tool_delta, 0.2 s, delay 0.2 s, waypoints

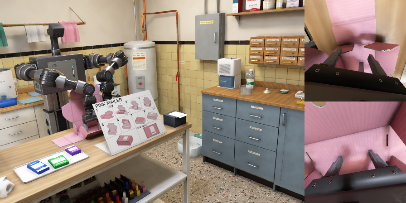R -432 628 1564, 1 100 -1, -73 0 -68, 80. L -340 564 1659, -8 99 8, 34 10 -93, 81. Base. Camera 643, -1 28 96, 100 5 0

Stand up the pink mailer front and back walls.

R499498516501499500501 L502509510499500500499
